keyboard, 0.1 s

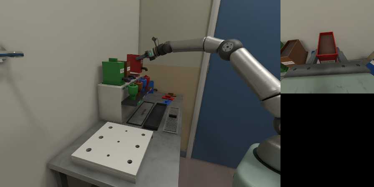R -6 64 1018, -87 37 32, 35 1 94, 56. Base. Camera 437, 1 31 95, 100 -3 0

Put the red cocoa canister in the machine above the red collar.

> a4 f3 w6 q1 x10
